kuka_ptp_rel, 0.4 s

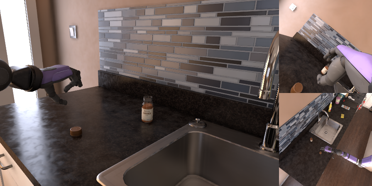R joints -6 -11 116 -7 -30 2, 496 101 156, 60 13 -79, 77 17 61, 57, tips 15 12 122, 23 84 123, 6 83 123, -9 31 78, -18 32 70. Torso joints 445. Camera 190 -484 341, 70 66 -28, 69 -72 2

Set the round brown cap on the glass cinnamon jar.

PTP_REL {A1 -0.01, A2 -0.06, A3 -0.33, A4 0.04, A5 0.39, A6 -0.06}
SET_torso({t1 -35.0})
